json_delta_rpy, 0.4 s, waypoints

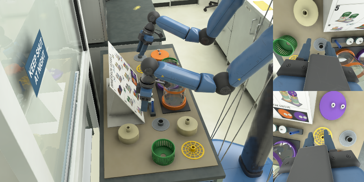R 569 -398 150, 39 12 -91, 33 -94 2, 32. L 604 97 167, 12 -3 -99, -24 -97 1, 44. Base. Camera 694 1014 1026, -5 -77 -64, -99 10 -5

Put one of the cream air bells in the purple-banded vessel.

{"right": {"position": {"x": 0.0, "y": -0.3, "z": -0.1}}, "left": {"position": {"x": 84.8, "y": 43.4, "z": -58.5}, "rotation": {"roll": 0.4, "pitch": 0.1, "yaw": 8.7}}, "base": {"forward": 0.0, "left": 0.1, "turn_left": 0.0}}
